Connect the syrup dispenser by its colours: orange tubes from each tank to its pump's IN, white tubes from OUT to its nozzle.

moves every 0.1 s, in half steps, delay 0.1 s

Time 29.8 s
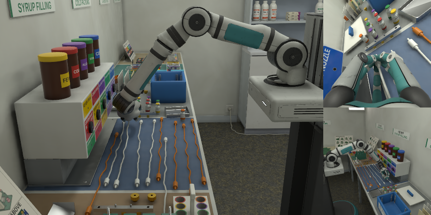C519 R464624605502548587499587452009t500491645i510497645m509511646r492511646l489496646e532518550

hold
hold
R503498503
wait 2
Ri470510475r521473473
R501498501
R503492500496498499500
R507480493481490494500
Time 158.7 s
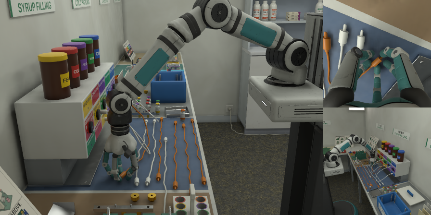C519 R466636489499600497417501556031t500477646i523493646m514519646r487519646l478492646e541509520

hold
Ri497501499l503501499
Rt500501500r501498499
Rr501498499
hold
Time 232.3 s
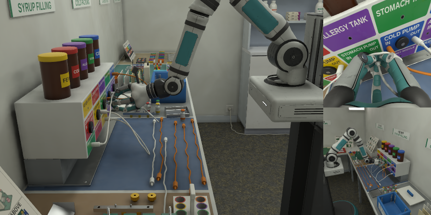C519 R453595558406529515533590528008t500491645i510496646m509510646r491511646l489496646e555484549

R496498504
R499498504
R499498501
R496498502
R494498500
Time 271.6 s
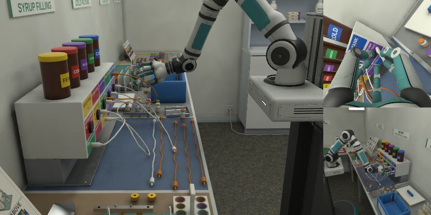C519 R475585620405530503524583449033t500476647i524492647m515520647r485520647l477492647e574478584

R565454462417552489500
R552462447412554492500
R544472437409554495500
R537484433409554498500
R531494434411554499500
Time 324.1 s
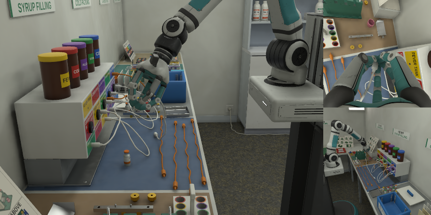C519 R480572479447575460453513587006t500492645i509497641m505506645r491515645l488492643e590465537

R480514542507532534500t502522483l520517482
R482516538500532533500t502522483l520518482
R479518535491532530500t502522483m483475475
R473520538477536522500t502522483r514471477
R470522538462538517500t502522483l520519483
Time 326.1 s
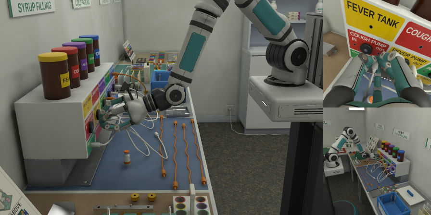C519 R452594502406532488509557582007t500492645i510496641m506506645r491515645l487493644e558485527

Rt504516489r507476484
Rt504516489l509520489
R499498501500502500500t504516489m491480484
R494496500501506501500t504516489r507475484l509521490
R493496499500508503500t504516489
R492496500t504515489
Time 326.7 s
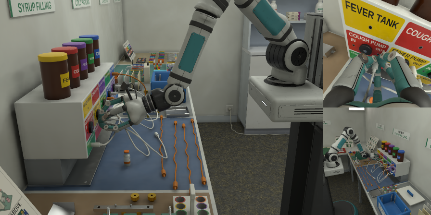C519 R450594501406532491512557582007t500492644i510496641m506506645r491515645l486494644e557485526

R492498503t504515489
R492498503t504515489
R490498502t504515490
R490498502t504515489
R493498502t500514490m491479484r507473482l512521488
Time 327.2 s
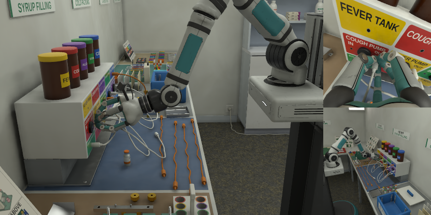C519 R448594502405531492512557581006t500493644i510496641m505506644r492516645l485495645e556487526

R490498502t500516489i484506488m485480481r512469477l518520484
R501498501t500519486i480507484m484476476r513467474l521521480
Rm483476475r512467474
Rt501519486r511467475l520522481
Rt501519486r510468476
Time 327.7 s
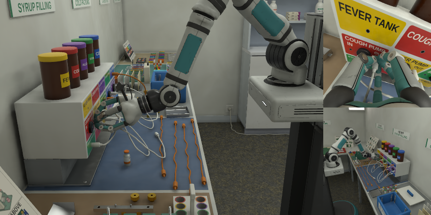C519 R447594502405531492512557581006t500493644i510496641m505506644r492516645l486495644e556487526

Rt501519486r509468477
hold
R501498501t501521484i478508482m482474473r510467474l521523479
R496498502
R490498502t501517487i482506486m485477478r506470480l517522484
R482498502t501516489i485506489m486479481r504472483l515520487
R479498502t501518487i482507486m484477477r506469480l518521484
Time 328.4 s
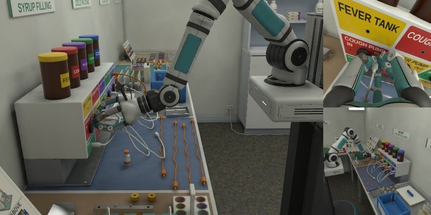C519 R447594502405532492512557581006t500493644i510496641m505506644r492516645l485495644e556487526

R475498501t501521484i479507482m483475473r510465474l521522480
R469498501t500520485m482476475r517472477l529510477
hold
Ri479507483
Rl526511478
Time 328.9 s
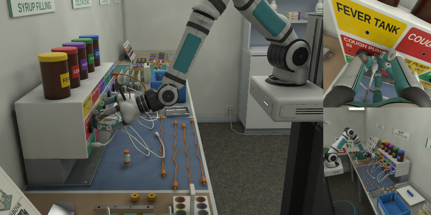C519 R446593501406532492512556582005t500494643i509497641m505506644r493516644l487493644e555488526

hold
R477498501t500513492i485505490m488483486r511480487l517509488
R493500502500500500500t500503499i496501498m497496498r502495498l502504499
R507500501t500499500i500499500m501500500r499500500l497501501
R514504499t500499500i500499500m501500500r499500500
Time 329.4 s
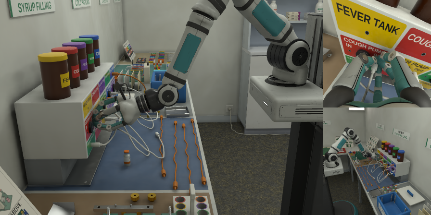C519 R446593502406532492512556582005t500494644i510497641m504506644r493517645l489491644e556487526

R518508501500500497500t500499499i500500499m501500499r500500499l498502500
R521510501t500500499i500500499m500500499r499500499
R521508501t500498498i502500499m500502498r497503499l497501499
R516506501t500492500i506498502m503507500r495504501l495500501
Rt500490501i507498504m504509500r495503502l494500502
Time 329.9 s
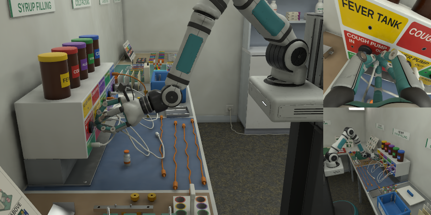C519 R450595501406533492513556582015t500488644i513495641m509510645r491519644l484492644e557486525

Rt500490502i507498504m505509501r496501502l496501502
Rt500499502i504499504m500501502r497499502l498502502
Rt500503501i499500502m499499502r500496501l502502501
Ri497501501m498497501r502496500l503502500
Rt500505500i495502500m497496500r503495500l505502500
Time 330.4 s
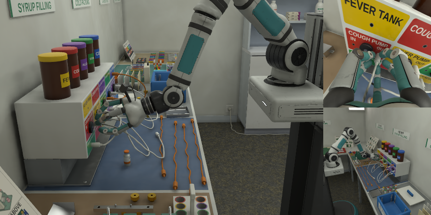C519 R450595501406533492513556582025t500481647i520493647m512516647r487519647l480493647e557486525

Rt500505500i495502500m497495500r503495500l505502500
Rt500505500i495502500m497495500r503495500l505501500
Rt500505500i495502500m497495500r504495500l505502500
Rt500502500m496495500r504495500l505502500
Rt500500499i499500499m499499499r503497499l501500499
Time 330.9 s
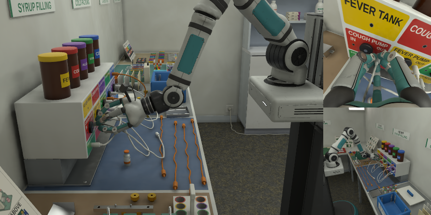C519 R450595501406533492513556582013t500487647i514495648m508512648r491513648l486495647e557486525

Rt500509495i488504493m492489492r507490493l512503493
Rt500519488i475508482m485479481r515480482l524508482
Rt500526482i465511472m479471471r520472472l533511472
Ri466511471m479471470r520473472l533511472
Rt500525482i467511472m479471471
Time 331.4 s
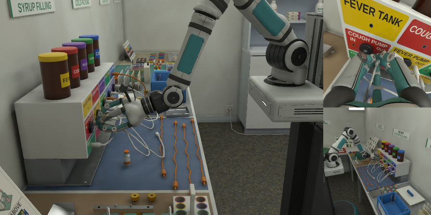C519 R450595501406533492513556582008t500488646i513496646m507510647r492510646l488496646e557486525

R503500503500500500500r520474473l532510473
hold
hold
R496500502
R490500502
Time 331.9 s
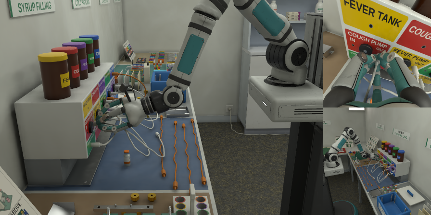C519 R450595501406532492512556582008t500489646i512496646m507510646r492510646l488496646e557486525

R483500501
R477500501
R472500501
R468500503
R475500501
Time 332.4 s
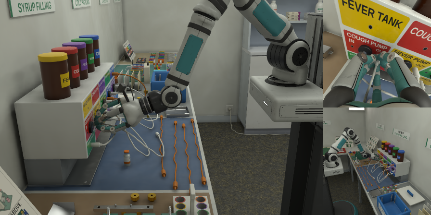C519 R449595501406533492513556582008t500489645i512496646m506510646r492510646l488497646e556487525

hold
hold
R490500502t500517489i476508483m485478482r516480483l524507483
R504498501t500505497i492502496m495493496r505493496l508502496
R507498501t500499500i501500500m499500500r499500500l500501500
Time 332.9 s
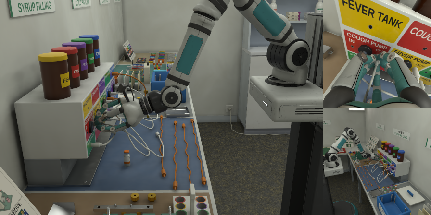C519 R449595501406532492513556582009t500489646i512496646m507511647r491510646l487496646e556487525

R509498502m500501500l500500499
R513498501t500500499i500500499r500500499l500500499
R518498501501500499500t500500499i500500499m500500499r500500499l500500499
R528494502t500498499i502500499m501502499r499503499l497500499
R535488503t500493500i506498499m504506498r496506500l493498500
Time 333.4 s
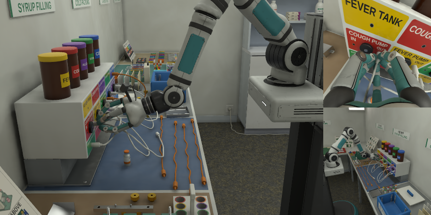C519 R451595501406533492513556582013t500486646i515495646m508512647r490511646l486496646e557486525

R538478500t500490501i509497500m506508500r495508501l491497501
R537476501i507497501
R526482502t500495501r498504500
hold
Rm501500500r500501499l499499500
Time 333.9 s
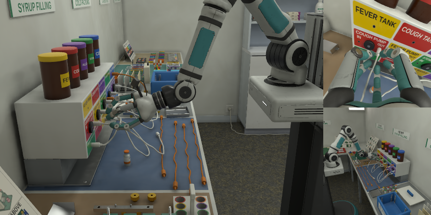C519 R460591501406533492513556582033t500476647i523492646m514520647r485520647l477493647e563481526

hold
Rr500499500
hold
hold
R526486510r501499500
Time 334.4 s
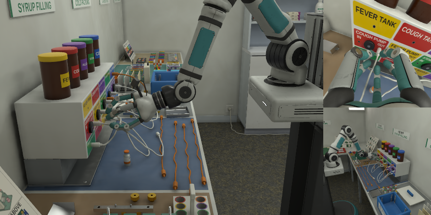C519 R460591501406533492513556582034t500476647i523492646m514520647r485521647l477492647e563481526

R552474521508496497500
R565468533539482496500
R563470544571468494500
R554478553588460494500
R543482556593456493500
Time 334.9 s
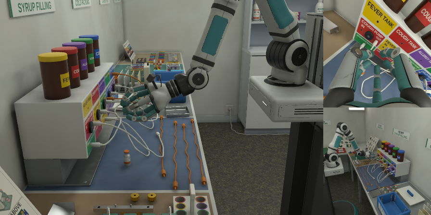C519 R473585508409540490499522598033t500476647i523492646m514520647r486520647l477492647e574472532

R536488558593454493500
R531490558592452495500
R526492560590450494500
R521494560590450494500
R519498559586448492500
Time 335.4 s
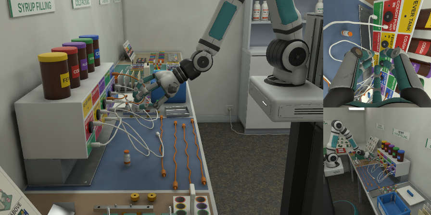C519 R482583526417555492454438564033t500476647i523492646m514520647r486520647l477492647e590464543

R519500556583448492500
R518502554582446491500
R519504553579444488500
R518508554566448479500
R516510556551456465500
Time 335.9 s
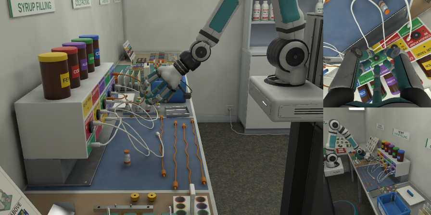C519 R487584539425566496434426488033t500476647i523492646m514520647r486520647l477492647e596462546

R515514560532470453500
R515516560518482446500
R514520556519470453500
R513522550530446468500
R515526546534428475500
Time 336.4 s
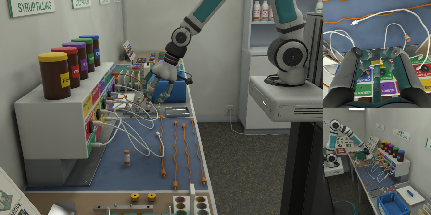C519 R492591555461592500426468441033t500476647i523492646m514520647r486520647l477492647e591463550

R515530546533420476500
R513536545532416475500
R512542543527414473500
R512552541523414472500
R510570536514426470500
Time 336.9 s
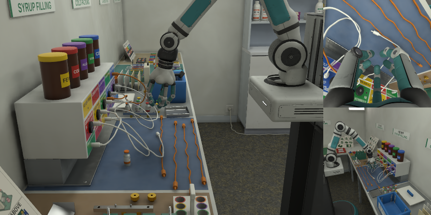C519 R496602566484599503489502401033t500476647i523492646m514520647r486520647l477492647e578468554

R510582528507446471500
R505576515502472480500
R503556506500490489500
R503528503
hold
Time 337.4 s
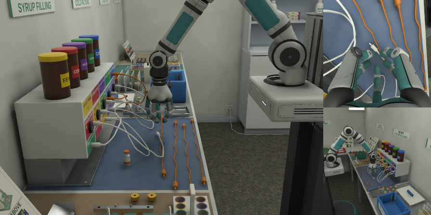C519 R498619570500600503516503401033t500476647i523492646m514520647r486520647l477492647e562478557

hold
hold
R501498499
hold
hold
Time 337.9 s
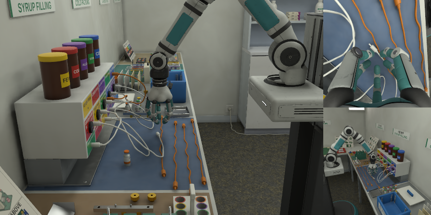C519 R498619570500600503516503401033t500476647i523492646m514520647r486520647l477492647e563478557

R501502501
R501522501500492500500
R501542499500484500500
R501548499501486501500
R500544503501492501500
